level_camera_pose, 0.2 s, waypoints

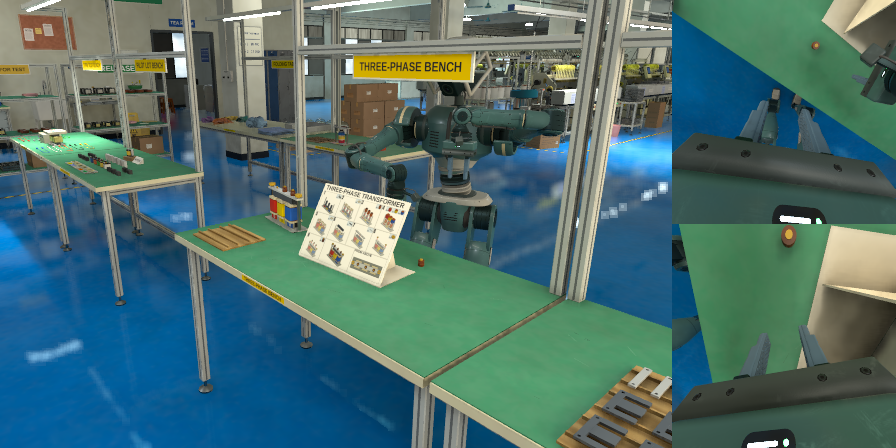R 217 588 1798, 0 100 1, -44 1 -90, 41. L 430 382 1769, 0 100 0, -88 0 48, 43. Base. Camera 1506, 0 30 95, 100 0 0
R554647700500600501456501410041 L608595692500600500412500548043 B500500500

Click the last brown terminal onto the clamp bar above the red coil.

R563653691500600500463501407041
